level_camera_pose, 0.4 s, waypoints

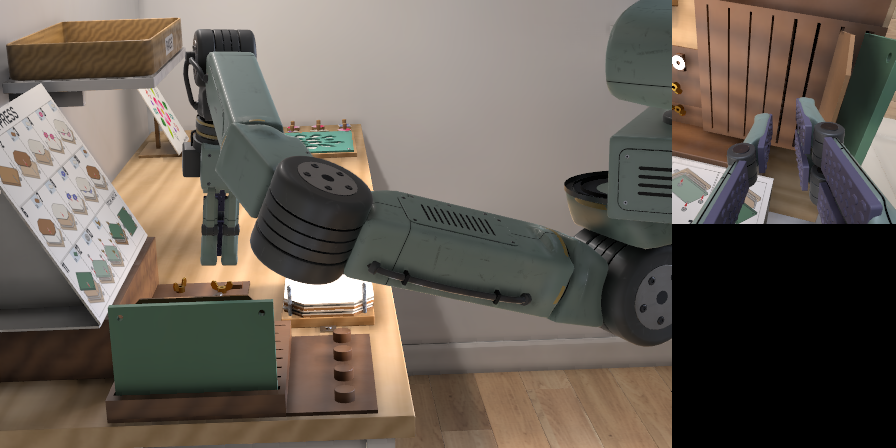R -163 400 1361, -10 99 14, 15 15 -98, 18. Base. Camera 587, -1 27 96, 100 3 0
R459600590490599514515515402018 B500500500

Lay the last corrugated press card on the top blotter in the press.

R452602580500600500502500400018
